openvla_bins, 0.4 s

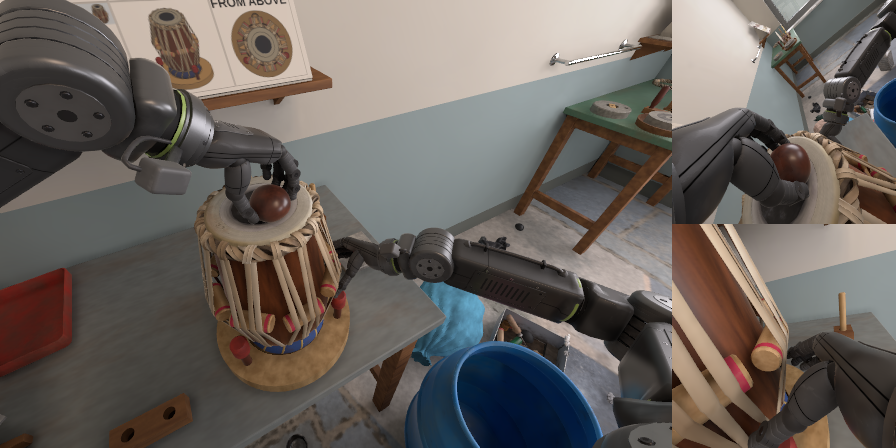R -19 92 548, -76 62 17, -37 -64 68, 81, tips 13 -11 103, 18 89 104, 3 90 105, -10 90 102, -24 88 85. L -78 -27 347, 9 66 75, -71 57 -41, 42, tips 13 -11 104, 18 -65 105, 3 -66 106, -11 -60 102, -23 -60 92. Base. Head -14 43. Camera 1289, 0 -73 -68

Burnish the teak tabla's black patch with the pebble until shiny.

128 128 127 128 128 128 255 128 128 128 128 128 128 128 128 128 128 128 128 128 128 128 125 129 125 128 128 128 86 128 128 128 128 128 128 128 128 128 128 128 128 128 128 128 128 128 128 128 128
